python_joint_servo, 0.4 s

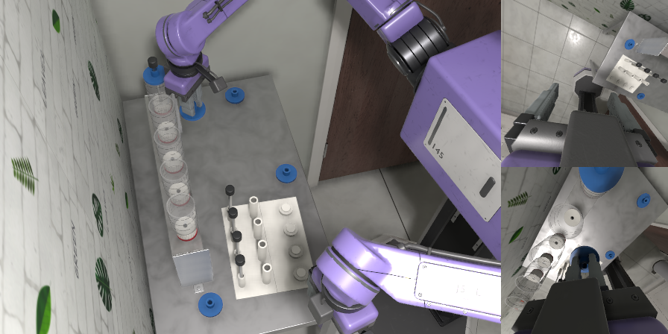R joints 150 58 23 94 -34 -94 100, 499 -416 1074, -1 0 -100, -83 -56 0, 18. L joints 147 26 46 93 -12 -97 72, 493 143 1184, 0 0 -100, 0 -100 0, 94. Torso joints 793. Base. Camera 719 318 2020, -24 -48 -85, -90 44 0
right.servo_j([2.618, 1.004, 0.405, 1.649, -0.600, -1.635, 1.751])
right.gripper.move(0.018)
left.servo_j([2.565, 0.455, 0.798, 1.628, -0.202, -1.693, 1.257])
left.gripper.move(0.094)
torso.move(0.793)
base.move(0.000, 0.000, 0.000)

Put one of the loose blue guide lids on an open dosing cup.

right.servo_j([2.377, 0.761, 0.552, 1.347, -0.440, -1.633, 1.686])
right.gripper.move(0.012)
left.servo_j([2.567, 0.455, 0.799, 1.630, -0.201, -1.693, 1.259])
